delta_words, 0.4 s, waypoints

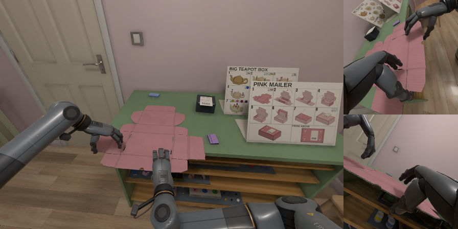R -62 509 369, -16 66 73, 3 -74 67, 80, tips 17 -2 124, 28 95 125, 6 95 124, -17 96 121. L -276 463 421, -5 100 -4, -90 -6 -43, 80, tips 17 2 123, 28 -94 125, 6 -95 125, -17 -95 121. Base. Camera 1320, 0 57 82, 100 0 0

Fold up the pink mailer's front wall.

R right 1 tipaway 0 open 1t500501501i500501500m500499500r500500500 L right 67 down 7 away 65 tipaway 1 cw 21 tipright 1 open 1t500500501m500500500r500500500 B500500500
